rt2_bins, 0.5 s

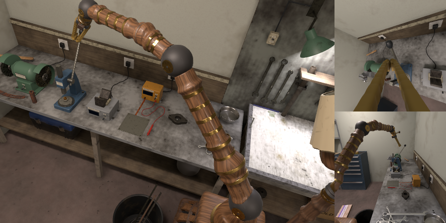R 1156 -525 481, 54 -35 -76, -84 -25 -48, 0. Camera 329 622 1227, 13 -71 -69, -95 -29 12

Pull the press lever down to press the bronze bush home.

0 133 42 145 132 113 135 255
